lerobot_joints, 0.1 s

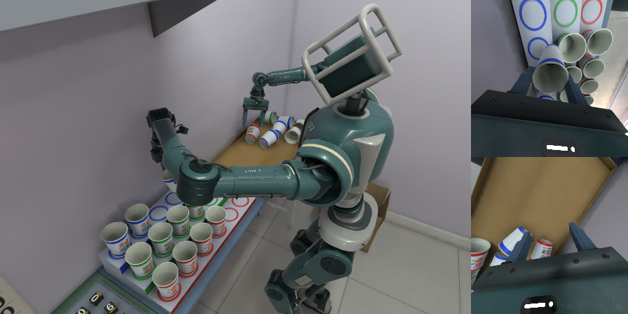R joints 96 58 -98 98 -73 76 -98, 472 -242 1008, -1 29 -96, 69 69 20, 74. L joints 112 51 -108 89 -76 92 -73, 496 300 1082, -3 1 -100, -95 32 4, 60. Torso joints 435. Base. Camera -64 815 1703, 41 -69 -60, -86 -51 -1
{"right_j1.pos": 96.0, "right_j2.pos": 57.6, "right_j3.pos": -98.4, "right_j4.pos": 97.9, "right_j5.pos": -73.5, "right_j6.pos": 76.0, "right_j7.pos": -98.3, "right_grip.pos": 68, "left_j1.pos": 112.2, "left_j2.pos": 50.7, "left_j3.pos": -107.7, "left_j4.pos": 88.6, "left_j5.pos": -75.7, "left_j6.pos": 92.2, "left_j7.pos": -72.7, "left_grip.pos": 55, "t1.pos": 434.7, "forward.pos": 0.0, "left.pos": 0.0, "turn_left.pos": 0.0}

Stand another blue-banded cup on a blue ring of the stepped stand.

{"right_j1.pos": 94.1, "right_j2.pos": 57.1, "right_j3.pos": -100.7, "right_j4.pos": 87.9, "right_j5.pos": -71.2, "right_j6.pos": 76.3, "right_j7.pos": -89.6, "right_grip.pos": 68, "left_j1.pos": 112.6, "left_j2.pos": 51.3, "left_j3.pos": -110.5, "left_j4.pos": 87.4, "left_j5.pos": -84.8, "left_j6.pos": 91.4, "left_j7.pos": -72.5, "left_grip.pos": 53, "t1.pos": 436.3, "forward.pos": 0.0, "left.pos": 0.0, "turn_left.pos": 0.0}
